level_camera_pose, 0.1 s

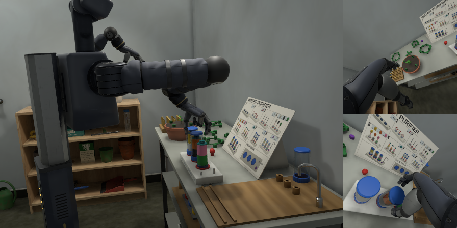R 92 336 1257, 0 100 0, 100 0 -6, 70, tips 11 4 124, 25 89 126, 7 90 126, -10 42 58, -22 40 53. L -211 75 1644, 0 100 0, -94 0 -35, 96, tips 15 12 123, 21 -106 124, 4 -106 125, -13 -107 122, -28 -104 102. Base. Camera 502, -1 20 98, 100 5 0
R523584564500600500600500494070t500500500i500500500m500500500r500500500l500500500 L447519661500600500406500465096t500500500i500500500m500500500r500500500l500500500 B500500500

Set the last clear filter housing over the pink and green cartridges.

R526576563500600500600500495079t502495500i499504500m499504500r500499505l501499504
